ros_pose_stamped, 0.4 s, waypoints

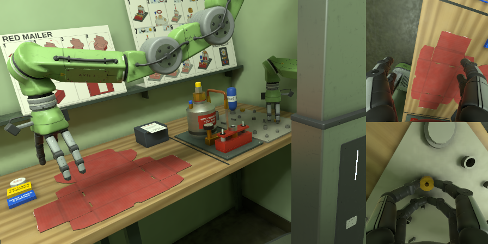R 334 -146 14, 0 0 -100, -79 62 0, 22, tips 18 -19 146, 18 19 146, -18 6 142, -18 -6 142. L 73 763 179, 0 0 -100, 92 40 0, 126, tips 18 74 147, 18 -74 147, -18 -74 147, -18 74 147. Base. Camera -633 701 458, 88 -35 -31, -41 -91 -12
right_pose: {position: {x: 0.3338, y: -0.1456, z: 0.0144}, orientation: {x: -0.439, y: 0.899, z: 0.000, w: 0.001}}
right_gripper: {position: 0.0216}
right_thumb: {thumb_x: 0.0184, thumb_y: -0.0186, thumb_z: 0.1460}
right_index: {index_x: 0.0184, index_y: 0.0190, index_z: 0.1461}
right_middle: {middle_x: -0.0184, middle_y: 0.0063, middle_z: 0.1417}
right_ring: {ring_x: -0.0184, ring_y: -0.0060, ring_z: 0.1417}
left_pose: {position: {x: 0.0727, y: 0.7634, z: 0.1794}, orientation: {x: 0.549, y: 0.836, z: -0.001, w: 0.000}}
left_gripper: {position: 0.1261}
left_thumb: {thumb_x: 0.0184, thumb_y: 0.0740, thumb_z: 0.1466}
left_index: {index_x: 0.0184, index_y: -0.0741, index_z: 0.1465}
left_middle: {middle_x: -0.0184, middle_y: -0.0741, middle_z: 0.1465}
left_ring: {ring_x: -0.0184, ring_y: 0.0741, ring_z: 0.1465}
base: {forward: 0.0000, left: 0.0000, turn_left: 0.000}

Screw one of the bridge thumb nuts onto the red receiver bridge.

right_pose: {position: {x: 0.3265, y: -0.1239, z: 0.0390}, orientation: {x: -0.427, y: 0.904, z: 0.000, w: 0.000}}
right_gripper: {position: 0.0067}
right_thumb: {thumb_x: 0.0184, thumb_y: -0.0049, thumb_z: 0.1409}
right_index: {index_x: 0.0184, index_y: -0.0012, index_z: 0.1389}
right_middle: {middle_x: -0.0184, middle_y: 0.0009, middle_z: 0.1393}
right_ring: {ring_x: -0.0184, ring_y: -0.0004, ring_z: 0.1393}
left_pose: {position: {x: 0.0726, y: 0.7635, z: 0.1794}, orientation: {x: 0.549, y: 0.836, z: -0.001, w: 0.001}}
